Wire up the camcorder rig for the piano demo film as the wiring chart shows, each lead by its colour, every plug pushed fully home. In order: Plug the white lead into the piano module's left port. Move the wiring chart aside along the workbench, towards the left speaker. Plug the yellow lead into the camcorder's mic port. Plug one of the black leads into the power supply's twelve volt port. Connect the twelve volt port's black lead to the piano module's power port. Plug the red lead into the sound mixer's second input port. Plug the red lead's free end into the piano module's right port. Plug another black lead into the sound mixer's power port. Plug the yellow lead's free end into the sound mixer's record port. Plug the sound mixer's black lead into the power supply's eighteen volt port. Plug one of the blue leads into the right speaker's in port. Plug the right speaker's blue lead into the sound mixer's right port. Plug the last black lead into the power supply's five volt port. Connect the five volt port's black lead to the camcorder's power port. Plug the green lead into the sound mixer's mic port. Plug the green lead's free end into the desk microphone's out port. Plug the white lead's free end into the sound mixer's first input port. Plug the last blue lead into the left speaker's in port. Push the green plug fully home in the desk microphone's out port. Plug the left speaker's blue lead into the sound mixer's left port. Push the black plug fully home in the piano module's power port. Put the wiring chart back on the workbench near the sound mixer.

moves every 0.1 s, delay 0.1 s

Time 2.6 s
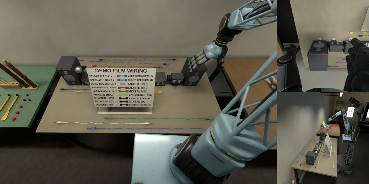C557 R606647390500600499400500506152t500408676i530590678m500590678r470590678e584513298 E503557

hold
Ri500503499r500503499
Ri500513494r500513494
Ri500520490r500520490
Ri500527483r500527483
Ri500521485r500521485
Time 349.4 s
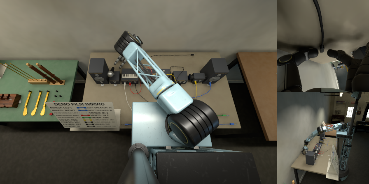C569 R455774448439579497473476407023t500476658i530623658m500522660r470620661e484637369 E500569

Rr500503497
Rr500503497
R501502500503501499500r500503497e493500496
R502504499507502498500r500506495
R502506498509502497500
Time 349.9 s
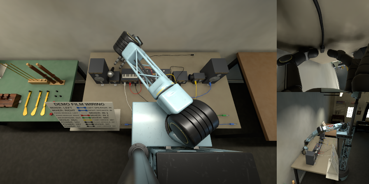C569 R455774448440580500472479406022t500476658i530625657m500522660r470618663e483637368 E500569

R502506498509502497500r500505496
R502505499t500499501r500503497
hold
Rt500497502
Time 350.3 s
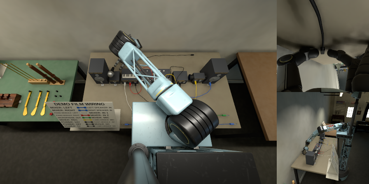C569 R455775448442581510469489405021t500478656i530625657m500522660r470624658e478634366 E500569

hold
R501504499t500499502m500498500
R501505500t500499501m500498499
R501506501t500503499i500497502m500492496r500496504
Rt500508497i500494505m500484492r500493506
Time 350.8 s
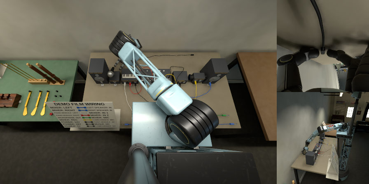C569 R455776449443581510469489405016t500479655i530625657m500519659r470624657e478634366 E500569

Rt500514494i500493506m500476486r500493506
R500504499500500500500t500515494i500493506m500478487r500492506
Rt500515493i500493506m500479487r500492506
R500502499t500516493i500493506m500477487r500492506
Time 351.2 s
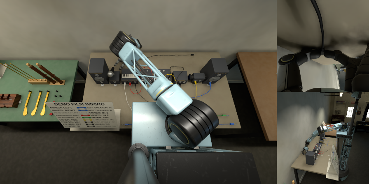C569 R455776449443582509469489406006t500483655i530623658m500512656r470614665e478634366 E500569

R500500499t500516492i500492506m500476486r500492505
R502494499i500492506m500476485r500492505
R504487500i500492506r500493504e496489498
R510479501501502500500i500492506m500476483r500493504e496481499
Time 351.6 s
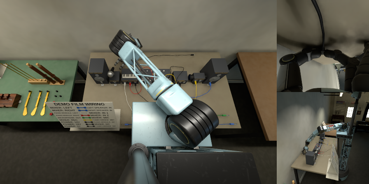C569 R457773448443581509469489406005t500484656i530616664m500512658r470605672e478631365 E500569

R515476500500504500500t500513492i500492505m500480486r500493503e498478501
R512483501t500510494i500492505m500484490r500492504
Rt500506497i500492505m500489494r500493503
Ri500492505m500490494r500495502
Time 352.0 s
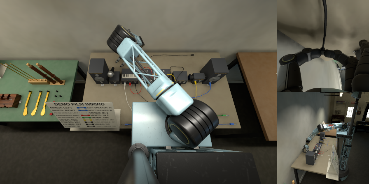C569 R460766449443581511465489407005t500484656i530606670m500512658r470596676e477625365 E500569

R500500500i500492505
Rt500509497i500492504m500488494
Rt500509496r500501500
hold
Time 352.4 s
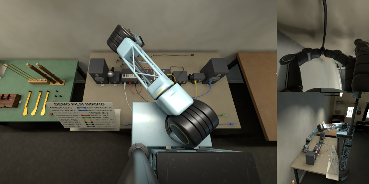C569 R461766449443581511466489407005t500484657i530597676m500513659r470593677e477625365 E500569

R509493500499502500500i500498501m500487493
R525480500498506501500
R538471501498508501500t500509495m500486492r500500499e508472505
R544469501498509501500e509470504
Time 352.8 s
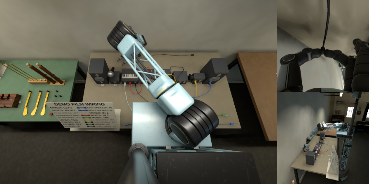C569 R468761449443581513460487409005t500484657i530595676m500513659r470594677e479621366 E500569

R547471500498509500500t500511494m500483490e512473506
R549473500498508501500t500513493m500480488r500501500e516474507
R551474501498507501500t500514491m500477485e518478508
R551475501498507501500t500516490m500475483e521479509
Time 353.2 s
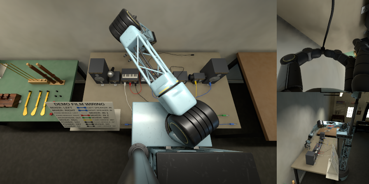C569 R491747449445581519448484416005t500484657i530595677m500513659r470595676e486606370 E500569

R550475500498506501500t500517489m500472481e522480509
R551476499498506501500e522481508
R552476498498506501500t500518488m500472480e521482507
R552477496498507501500e524483508
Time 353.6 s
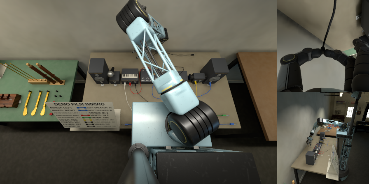C569 R513736448446581523440482422005t500484657i530595677m500513659r470595676e495598373 E500569

R551477496498507501500e526483508
R551478494498506501500e525485507
R552479493499506501500e525487507
R552480492499507501500e527488507
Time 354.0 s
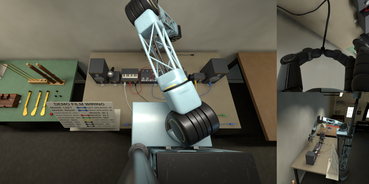C569 R535727446447580527433479429005t500484657i530595677m500513659r470595676e506591376 E500569

R551480490498507502500t500517489i500499500m500473481r500499500e527488506
R552481487498507502500t500516491m500476484e528487505
R551482484499507501500t500512493i500498501m500480488r500498501e528489505
R550482481498507502500m500481488e528489504
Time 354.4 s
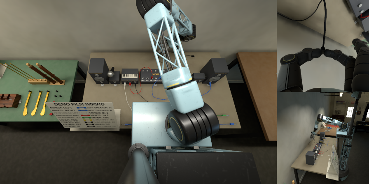C569 R555719441448580531427476436005t500485658i530594677m500513660r470593677e515587378 E500569

R548483477498508502500t500509495i500498501m500486492e528489503
R547486473498508502500t500511494i500500499m500483490e527489502
R544486469499508502500t500512492i500501499m500480487r500501499e527489501
R541488465498509503500t500511494m500483490e527490501
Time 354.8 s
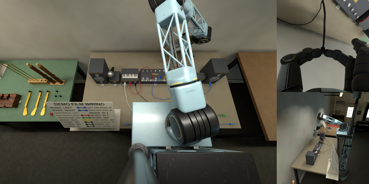C569 R578711429450579536420472447005t500485658i530592677m500513660r470592677e529580379 E500569

R538490461498509503500t500509495m500486492e526492501
R535492458498509503500t500511494m500483490e526492500
R531495454498509503500t500512492i500501500m500480487r500501500e526494500
R528499451498509503500t500514491m500478485e527497501
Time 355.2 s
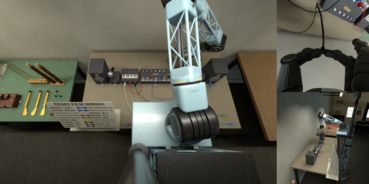C569 R593708411452577541414468460005t500484658i530594677m500513660r470594676e541576379 E500569

R524503449498509503500t500516490m500475483e528499501
R521507448498509504500t500518488m500473480e530504502
R518511448498509504500m500472479e532510503
R515515449498509504500m500473481e532517505
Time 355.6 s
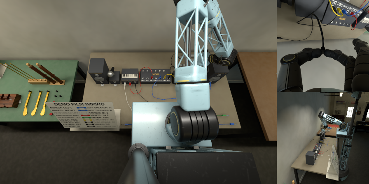C569 R601710392454576546412463472004t500485658i530594677m500513660r470594676e550577380 E500569

R512521450499509504500t500515490i500499500m500476484r500499500e537521505
R510528453499509504500t500512493i500496502m500480488r500496502e540528505
R508535458498509504500t500509495m500485492e541536504
R506541463498508505500i500499500m500486492r500499501e540543504
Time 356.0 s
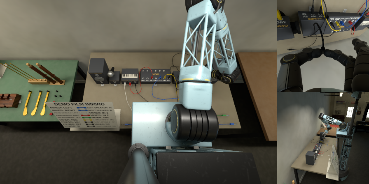C569 R606722369456574552411457487005t500485658i530591678m500513660r470591678e570590383 E500569

R504545470498508504500i500501499r500501499e536548502
R503549476499508504500e532550501
R502552483499506503500t500510494i500503499m500484491r500502499e528549499
R501553489499505502500t500512493m500482489r500503499e522547498
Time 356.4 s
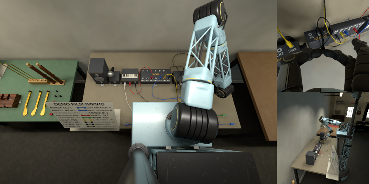C569 R608740359457572555413451496005t500485658i530592677m500513660r470592677e582605383 E500569

R500551495t500513491m500479486e515544498
R500547499499502500500t500515490m500476484
R500539501t500517489m500474482e506531497
R500529503500501499500t500518487m500472479e501525498
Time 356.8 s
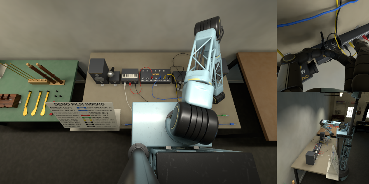C569 R608763358458571556414449500004t500485658i530594676m500513660r470595676e591628381 E500569

R499520503e499517499
R499512502t500519488m500471480e498509500
R500505501t500518489m500473482r500499500
R500502501500500500500t500515491i500497501m500477486r500496501
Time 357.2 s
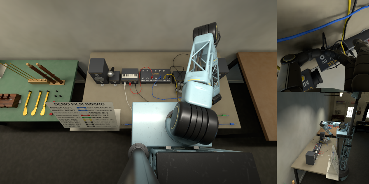C569 R608769359459571557413450500004t500485658i530594676m500513660r470595676e591633381 E500569

Rt500512493i500494502m500482489r500494502
Rt500509495i500496501m500485492r500497501
Ri500501500r500501500
R500499501500500501500i500503499r500503499
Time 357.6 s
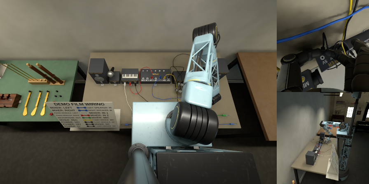C569 R608770359459571557413450500004t500485658i530590678m500513660r470590678e591633381 E500569

R500499504500500502500
R501499508499500504500
R501500511499500506500i500502499r500502499
R501499513499500507500
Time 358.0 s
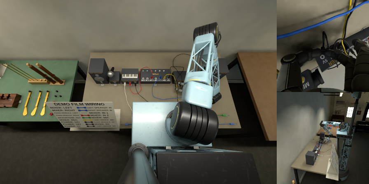C569 R608769361456570556416446501004t500485658i530593677m500513660r470592677e592632381 E500569

R501499512499500507500e503500499
R501499512499499506500
R500500511500499505500t500512493m500482489r500501500
R501500510500500503500t500511494i500499500m500483490r500500501
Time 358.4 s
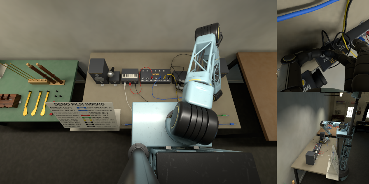C569 R608769367448566555422438501004t500485658i530594676m500513660r470594676e594632380 E500569

R501500507t500510495m500485492
R500499504i500501500r500499500
Rt500511493m500482489
Rt500510494m500485491
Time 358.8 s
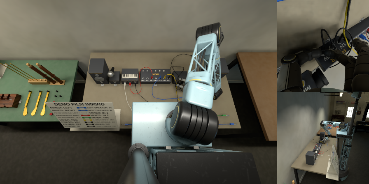C569 R608769369448565555422437501004t500485658i530595676m500513660r470593677e594632380 E500569

hold
hold
Rr500501500
hold
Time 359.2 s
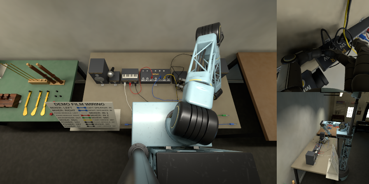C569 R608769369448565555422437501004t500485658i530595676m500513660r470595676e594632380 E500569

hold
R499500502
R500500504
R500500505t500510494m500483491
R500500505t500512492m500480488
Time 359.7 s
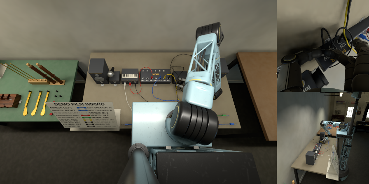C569 R608769370448565555422437501004t500485658i530595676m500513660r470595676e594631380 E500569

Rt500514491m500478486
R500500504t500516490m500475484
Rt500517488m500473481
Rt500519487m500470479
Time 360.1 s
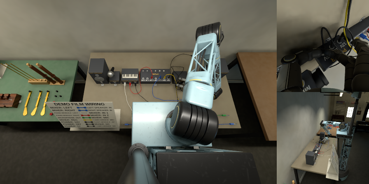C569 R608769370448565555422437501004t500485658i530595676m500513660r470595676e594631380 E500569

hold
R499500506e495500502
R499501508e495500502
R499502509e495500502
hold
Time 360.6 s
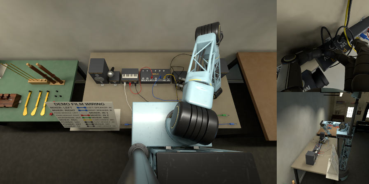C569 R608769371448565555422437501004t500485658i530595676m500513660r470595676e593631381 E500569

R499501508
hold
hold
hold
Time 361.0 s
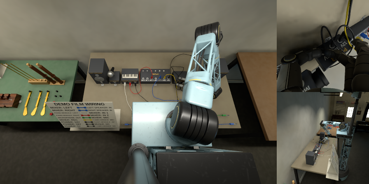C569 R608769372448565555422437501004t500485658i530595676m500513660r470595676e593631381 E500569

hold
R500501503t500517488i500503499m500473481r500503499
R500500501t500508494i500514492m500485490r500514492
R499501498t500497499i500517491m500500498r500517490
R499502495t500493500i500520487m500506500r500520487
R498502490t500493500i500516489m500508500r500519487
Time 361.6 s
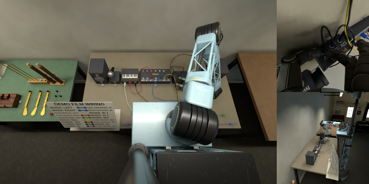C569 R608769371448565555422437501005t500484658i530610668m500513659r470609668e594632380 E500569

R497502488t500494500i500512490m500508501r500512491
R497503489t500495500m500502500r500506495e501507499
R498503492r500502498e499506500
R499503495t500501501m500498500
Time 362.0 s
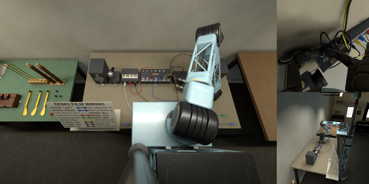C569 R607769367448565555422438501016t500480656i530624657m500520660r470624658e594633380 E500569

R499503497t500504502m500495500
hold
Rt500503501m500495500
Rt500503501m500495500
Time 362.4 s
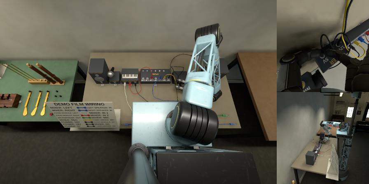C569 R607770366448566555422438501008t500484657i530625657m500516660r470624657e594633380 E500569

Rt500503501m500495500
Rt500503500m500495500
Rt500498500m500495500
Rm500498500
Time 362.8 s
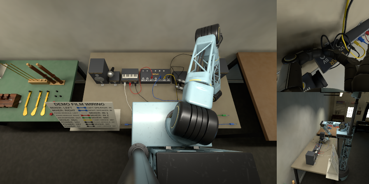C569 R607770366448565555422437501000t500487658i530625657m500510660r470624657e594634380 E500569

R500500502t500507496i500497503m500489493r500497503
R500501504t500514492i500493506m500480486r500493506
R500501506t500519488i500493506m500472479r500493506
R500500509i500492506r500492506
